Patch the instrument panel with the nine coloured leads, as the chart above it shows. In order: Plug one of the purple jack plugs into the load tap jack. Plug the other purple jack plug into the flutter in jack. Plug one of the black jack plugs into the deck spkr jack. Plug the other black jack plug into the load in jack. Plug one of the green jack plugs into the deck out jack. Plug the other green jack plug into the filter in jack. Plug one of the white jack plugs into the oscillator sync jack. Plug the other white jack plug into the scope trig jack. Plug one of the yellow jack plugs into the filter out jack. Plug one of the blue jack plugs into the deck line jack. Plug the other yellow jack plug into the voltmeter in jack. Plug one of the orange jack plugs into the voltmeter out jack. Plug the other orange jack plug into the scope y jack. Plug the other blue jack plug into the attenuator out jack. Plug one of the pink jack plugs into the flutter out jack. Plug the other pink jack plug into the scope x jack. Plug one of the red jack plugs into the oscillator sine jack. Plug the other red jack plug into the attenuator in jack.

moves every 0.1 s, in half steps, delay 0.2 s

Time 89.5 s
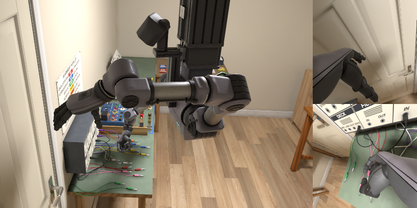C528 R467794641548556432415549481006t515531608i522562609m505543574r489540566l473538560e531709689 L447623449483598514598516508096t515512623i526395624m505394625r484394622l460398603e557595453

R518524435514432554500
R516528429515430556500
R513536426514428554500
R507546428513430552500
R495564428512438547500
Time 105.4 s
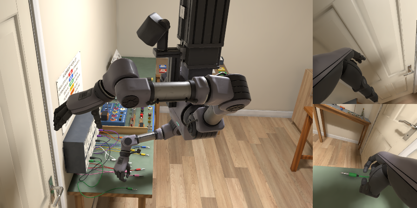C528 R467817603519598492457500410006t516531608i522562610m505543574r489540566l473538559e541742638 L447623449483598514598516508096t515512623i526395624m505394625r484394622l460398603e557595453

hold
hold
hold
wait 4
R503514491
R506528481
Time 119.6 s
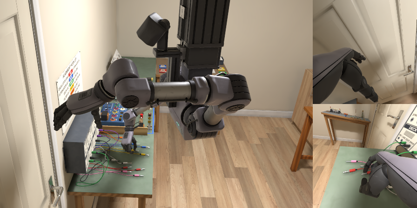C528 R476808659530595492466503406006t516531608i522561609m505543574r489540566l473537560e530714685 L447623449483598514598516508096t515512623i526395624m505394625r484394622l460398603e557595453

R401546502
R398520505
R421506503500500500500
R461502503
hold
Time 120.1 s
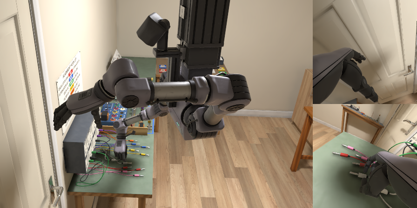C528 R457821659520598497482500402006t516531608i522561609m505543574r489540566l473537560e510729668 L447623449483598514598516508096t515512623i526395624m505394625r484394622l460398603e557595453

hold
R501500502
hold
hold
hold
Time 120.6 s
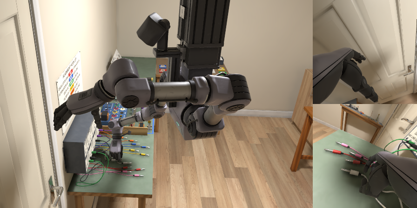C528 R453821659520598497482501402006t516531608i522561609m505543574r489540566l473537560e508729667 L447623449483598514598516508096t515512623i526395624m505394625r484394622l460398603e557595453

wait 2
R506508492500502500500
R511518484500504500500
R514526480500506500500
R509530484
R503528491500502500500
R501522496
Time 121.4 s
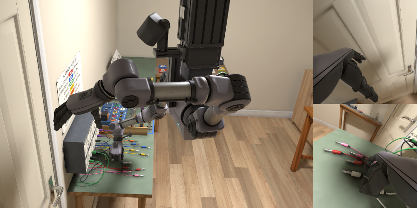C528 R456825657520598497479501402006t516531608i522561609m505543574r489540566l473537560e510731664 L447623449483598514598516508096t515512623i526395624m505394625r484394622l460398603e557595453

hold
hold
hold
R500502500500502500500i500499500
Rt500503501i500496501
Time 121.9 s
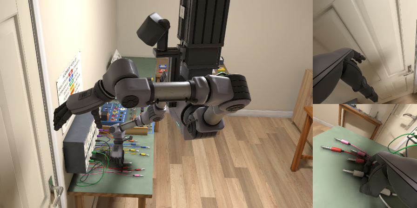C528 R456829656520598497479501402005t516532608i522561609m505543574r489540566l473537560e508732662 L447623449483598514598516508096t515512623i526395624m505394625r484394622l460398603e557595453

R502502499500504500500
R502502499500504500500t500503501i500495500
R502502499500504500500t500503500i500495500
Ri500495500
R501502497500504500500t500503500i500495500
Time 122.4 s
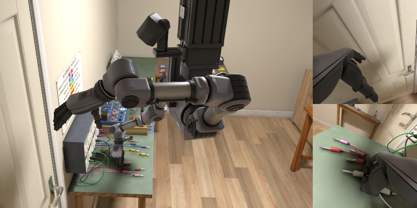C528 R456829656519598496476501403000t516535608i522556610m505543574r489540566l473537560e509732662 L447623449483598514598516508096t515512623i526395624m505394625r484394622l460398603e557595453

R504500499t500501500i500498499
R516484499t501506497i500493496m500500498r500500498l500500498
R533466497t501511495i499489493m500500497r500500497
R560456497t501508496i499492495m500500497l500500497
R578452493500502500500t501509496i499492495m500500497r500500497
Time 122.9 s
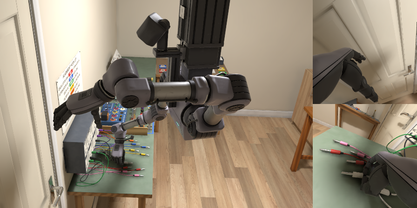C528 R459825655519598496474501403000t515537608i521552609m505543572r489540564l473537558e516730667 L447623449483598514598516508096t515512623i526395624m505394625r484394622l460398603e557595453

R576436487499506496500t502510495i499491494m500500497r500500497l500500498
R557422481497514491500t503511495i499490494m500500497l500500498
R526420472494534477500t503511495m500500497r500500497l500500498
R507430464492552463500m500500497l500500498
R495440460491562454500t503511495m500500497r500501497l500501498
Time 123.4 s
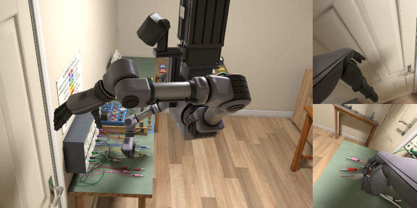C528 R475808651526596493463503407000t514538608i521552609m505543568r489540560l473537555e533714685 L447623449483598515598516508096t515512623i526395624m505394625r484394622l460398603e557595453

R490452459490562453500
R490458459490562453500i499489493m500501497r500501498l500501498
R489462460488562453500
R487468460488562451500
R487472460490560451500m500501499r500501499l500501499
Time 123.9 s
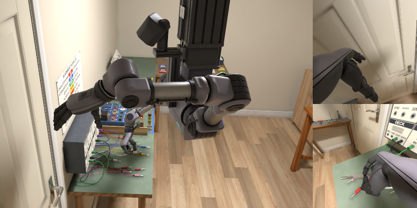C528 R474794639552577463423522440000t513538608i521551609m505544563r488542557l473539552e532707691 L447623449483598514598516508096t515512623i526395624m505394625r484394622l460398603e557595453

R486472458488560451500
R485474461488560451500
R483476461487560448500
R482478460487558448500
R480478460487558448500
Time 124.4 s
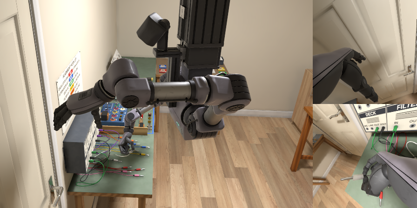C528 R470786628550547427419555480000t513538608i521551609m505545562r488543556l472539551e533708690 L447623449483598514598516508096t515512623i526395624m505394625r484394622l460398603e557595453

R480480460485556448500
R480480460485556448500
R478480459485556448500
R476480460484554446500
R473482458484552446500
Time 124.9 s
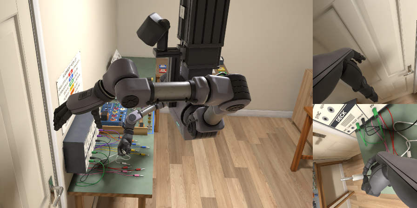C528 R464779616520518404451587506000t513538608i521551609m505545562r488543556l472539551e537712686 L447623449483598514598516508096t515512623i526395624m505394625r484394622l460398603e557595453

R469482458483554444500
R469482458482552445500
R463482458481552443500
R458482457481552443500
R451482460481550443500
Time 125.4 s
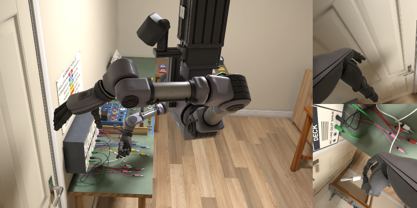C528 R454774605478503403502600502000t513538608i521551609m505545562r488543556l472539551e540722677 L447623449483598514598516508096t515512623i526395624m505394625r484394622l460398603e557595453

R445484462480548446500
R436486467482540453500i499490494l500501500
R434490472486528465500i499489493
R430492481493518479500t503508497i499492496
R442496490497508492500t503507497i499493496
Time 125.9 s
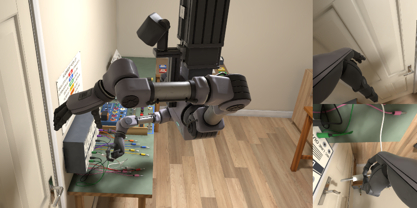C528 R437770596444506417542588478000t513538608i521551609m505545562r488543556l472540551e533734661 L447623449483598514598516508096t515512623i526395624m505394625r484394622l460398603e557595453

R465498497t503505498i500495497r500501500
Rt503506498
hold
hold
hold
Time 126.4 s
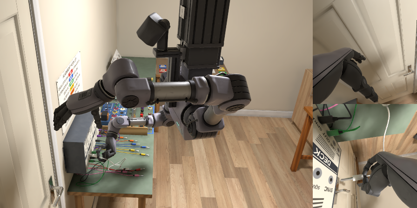C528 R429769594442507419544586476000t513537608i521552610m505545562r488543556l472540551e527737657 L447623449483598514598516508096t515512623i526395624m505394625r484394622l460398603e557595453

hold
R500500500499500498500
hold
hold
hold
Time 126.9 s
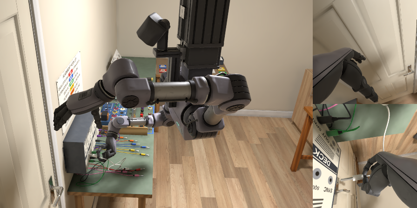C528 R429769594442507419545586475000t513537608i521552610m505545562r488543556l472540551e527737657 L447623449483598514598516508096t515512623i526395624m505394625r484394622l460398603e557595453

R491500499497510499500
R482500498494518496500
R480500498496514495500
R481498500
R485500501500502500500
R491500499
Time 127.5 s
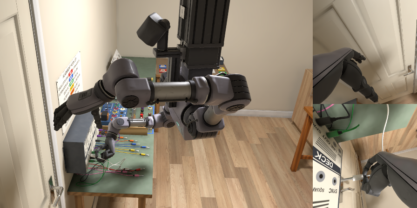C528 R426769594435507424544584470000t513537608i521552610m505545562r488543556l472540551e526738654 L447623449483598514598516508096t515512623i526395624m505394625r484394622l460398603e557595453

R492500501
R491500503
R496498512500496500500
R503498522500494500500
R502496531503492501500
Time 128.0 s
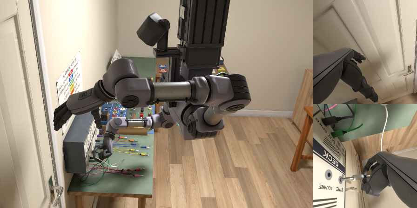C528 R423769595435507425544584469000t513537608i521552610m505545562r488543556l472540551e524738655 L447623449483598514598516508096t515512623i526395624m505394625r484394622l460398603e557595453

R498496530503490503500
R490494527504490505500t503507497i499493496
R487494523504492507500t503508496i499491495
R489496512504494505500t503509496i499490494
Rt503510495i499488492
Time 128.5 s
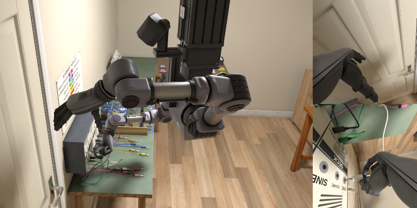C528 R423769602441507420544586475000t514538608i521553610m505545562r488543556l472540551e521733664 L447623449483598514598516508096t515512623i526395624m505394625r484394622l460398603e557595453

Rt503511494i499487491
R496498501
hold
R491496499
R485494499
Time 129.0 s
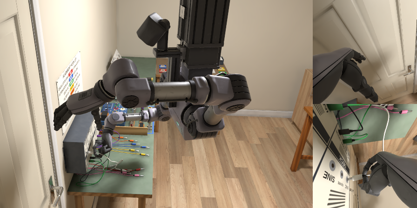C528 R423768603442507419544587477000t514539608i521553611m505545562r488543556l472540551e520732665 L447623449483598514598516508096t515512623i526395624m505394625r484394622l460398603e557595453

R478492497
R473490496499500504500
R469488496
R467486496
R471488495502500506500
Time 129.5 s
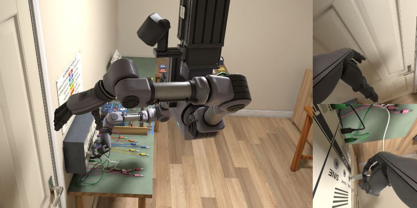C528 R420768602442507419544587477000t514539607i521554611m505545562r488543556l472540551e517733663 L447623449483598514598516508096t515512623i526395624m505394625r484394622l460398603e557595453

R472488497
R473486496499500504500
R476488498
R484494501
R493500504501500502500
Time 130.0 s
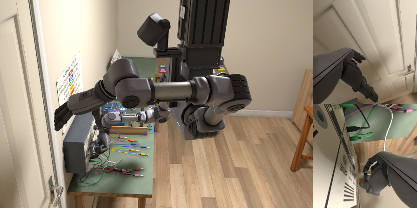C528 R418767602442507419543587477000t514542605i522556611m505545562r488543556l472540551e515734661 L447623449484598514598515508096t515512623i526395624m505394625r484394622l460398603e557595453

R502502506502500499500
R508504504
R508504504500500500500
hold
hold
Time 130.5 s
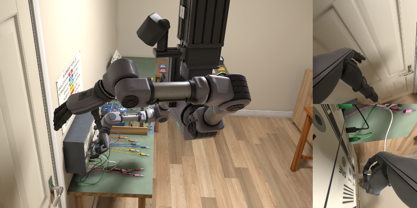C528 R418768602442507419543587477000t514541606i521554611m505545562r488543556l472540551e516733662 L447623449483598514598516508096t515512623i526395624m505394625r484394622l460398603e557595453

R505502503
R508502504t503505498i500491493m500499503r500499502l500499502
R508502506t502497501i500500497m500499506r500499505l500499504
R512502511t502492501i501507498m500499509r500497508l501497506
R514500523t501492501i501508498m500501508r500499506l501498506
R519498532t501493501m500500507r500499505
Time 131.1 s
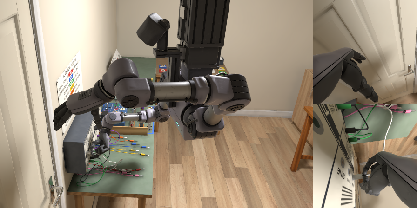C528 R419768603442507419543587477000t515537608i522556609m505544568r488542560l473539555e517733664 L447623449483598514598516508096t515512623i526395624m505394625r484394622l460398603e557595453

R542502532501498504500t500497500r500499503
R571508529503492509500i500500501m500499501l500500501
R581512528511476528500
R571514529518460547500
R561518530520448561500
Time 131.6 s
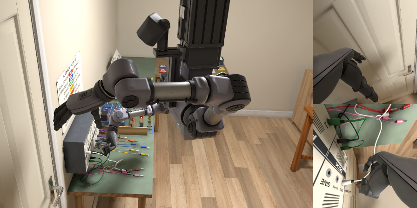C528 R433769611448505415537592483007t516531608i522562610m505544574r489540566l473537559e526722678 L447623449483598515598516508096t515512623i526395624m505394625r484394622l460398603e557595453

R556520530522444564500
R551520527522440566500
R549522526522438566500
R542522526522436566500
R542522524522436566500
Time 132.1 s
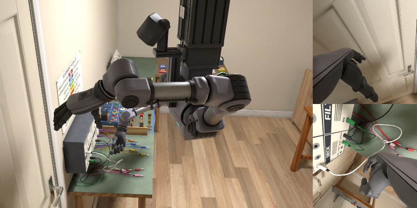C528 R449774618494506400481598507007t516531608i522562610m505543574r489540566l473537559e530713687 L447623449483598514598516508096t515512623i526395624m505394625r484394622l460398603e557595453

R537522523521436563500
R537524523519436563500
R535524524519434563500
R537524521519432561500
R535526522519432561500
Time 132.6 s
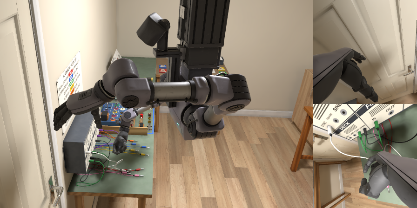C528 R461782625539534414428569495007t516531608i522562610m505543574r489540566l473537559e531710689 L447623449483598514598516508096t515512623i526395624m505394625r484394622l460398603e557595453

R532528521516432560500
R532532521515432558500
R534534518515430558500
R534538518513428559500
R532542519513428557500
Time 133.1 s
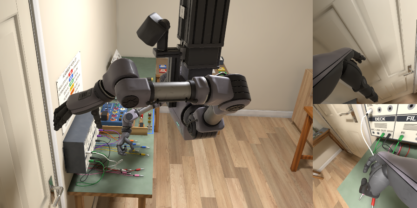C528 R470791632552571453417528451007t516531608i522562610m505543574r489540566l473537559e533711688 L447623449483598514598516508096t515512623i526395624m505394625r484394622l460398603e557595453

R527548518512428555500
R525558517512426555500
R510576511510434549500
R490592508510444541500
R442580505506466523500
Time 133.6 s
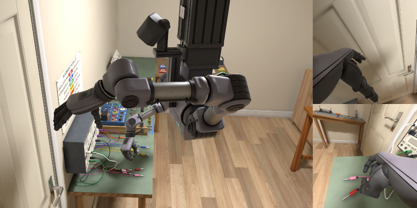C528 R476807638528595489457503410007t516531608i522562610m505543574r489540566l473537559e539719680 L447623449483598514598516508096t515512623i526395624m505394625r484394622l460398603e557595453

R401554508
R394526510
R418510508
R456502506
R484500501501500502500
